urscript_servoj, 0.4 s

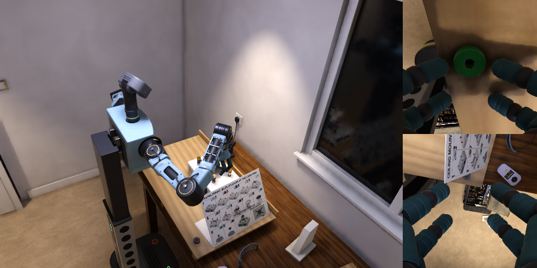R joints 110 90 -83 123 106 -113 114, 335 -369 571, 0 0 -100, 20 -98 0, 38, tips 19 -27 131, 19 28 131, -19 27 131, -19 -27 131. L joints 44 75 -120 104 -148 29 61, 186 380 78, 0 0 -100, 99 -15 0, 35, tips 19 25 110, 19 -25 110, -19 -25 110, -19 25 110. Torso joints 925. Base. Camera -323 -1265 1607, 42 68 -60, 86 -51 3
servoj([1.9247, 1.5760, -1.4417, 2.1522, 1.8448, -1.9712, 1.9954]) # right
rq_move(167) # right
set_thumb([0.019, -0.027, 0.131]) # right
set_index([0.019, 0.028, 0.131]) # right
set_middle([-0.019, 0.027, 0.131]) # right
set_ring([-0.019, -0.027, 0.131]) # right
servoj([0.7654, 1.3110, -2.0869, 1.8234, -2.5888, 0.5085, 1.0599]) # left
rq_move(176) # left
set_thumb([0.019, 0.025, 0.110]) # left
set_index([0.019, -0.025, 0.110]) # left
set_middle([-0.019, -0.025, 0.110]) # left
set_ring([-0.019, 0.025, 0.110]) # left
set_torso([0.925])
set_base([0.000, 0.000, 0.0000])

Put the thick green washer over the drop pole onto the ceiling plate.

servoj([1.9245, 1.5754, -1.4418, 2.1513, 1.8447, -1.9714, 1.9954]) # right
rq_move(166) # right
servoj([0.7549, 1.2950, -2.0842, 1.8050, -2.5970, 0.5024, 1.0729]) # left
rq_move(175) # left
set_thumb([0.019, 0.026, 0.110]) # left
set_ring([-0.019, 0.026, 0.110]) # left
set_base([0.000, 0.000, 0.0002])
